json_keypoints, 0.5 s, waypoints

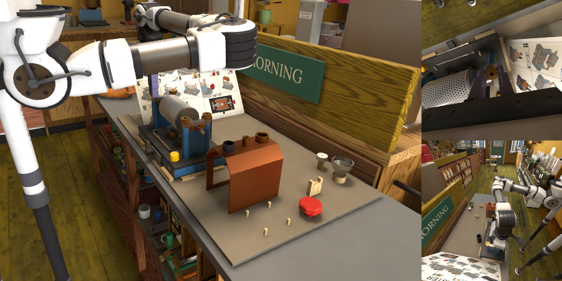R 451 359 176, 0 0 -100, -18 98 0, 22. Base. Camera 395 -601 494, 22 86 -46, 97 -24 2
{"arm": {"points": [451.2, 358.5, 295.9, 455.1, 338.1, 175.9, 447.6, 379.5, 176.0]}, "base": [0.0, 0.0, 0.000]}

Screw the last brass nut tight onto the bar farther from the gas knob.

{"arm": {"points": [452.3, 358.5, 296.2, 436.0, 348.3, 176.3, 468.6, 368.0, 176.2]}, "base": [-0.4, -0.1, 0.000]}
